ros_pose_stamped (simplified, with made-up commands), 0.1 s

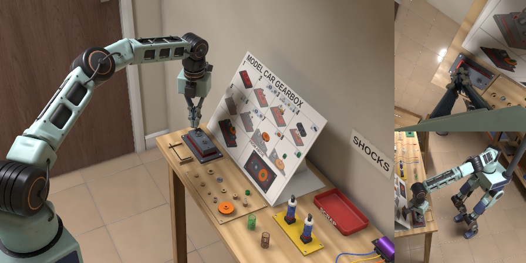R 680 172 64, 0 0 -100, 53 -85 0, 0. Base. Camera -190 -873 1104, 50 60 -62, 76 -65 -1
pose: {position: {x: 0.6799, y: 0.1719, z: 0.0644}, orientation: {x: 0.961, y: 0.278, z: -0.003, w: 0.001}}
gripper: {position: 0.0000}
base: {forward: 0.0000, left: 0.0000, turn_left: 0.000}

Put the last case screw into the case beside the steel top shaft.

pose: {position: {x: 0.6799, y: 0.1719, z: 0.0694}, orientation: {x: 0.961, y: 0.278, z: -0.003, w: 0.001}}
gripper: {position: 0.0300}
base: {forward: -0.0001, left: -0.0001, turn_left: 0.000}
